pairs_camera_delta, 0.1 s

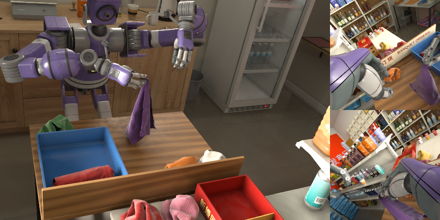R -85 -127 1355, 81 14 57, 43 50 -75, 0, tips 13 45 125, 24 47 125, 2 51 128, -13 47 122. L 44 -191 1385, -31 83 46, -24 -54 81, 29, tips 15 -25 125, 21 -68 126, 4 -69 126, -13 -68 122. Base. Camera 927, 16 -84 -52

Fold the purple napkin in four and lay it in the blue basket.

R: position x=-5 y=-14 z=-15 rotation rx=-2.9 ry=-5.0 rz=+6.3 grip=+1 thumb thumb_x=+4 thumb_y=+20 thumb_z=-8 index index_x=-4 index_y=-10 index_z=-5 middle middle_x=+2 middle_y=-10 middle_z=-5 ring ring_x=+0 ring_y=+0 ring_z=+0 | L: position x=+24 y=+7 z=+22 rotation rx=-1.1 ry=-4.7 rz=+4.3 thumb thumb_x=+0 thumb_y=+0 thumb_z=+0 index index_x=+0 index_y=+0 index_z=+0 middle middle_x=+0 middle_y=+0 middle_z=+0 ring ring_x=+0 ring_y=+0 ring_z=+0 | base forward=+0 left=+0 turn_left=+0.0
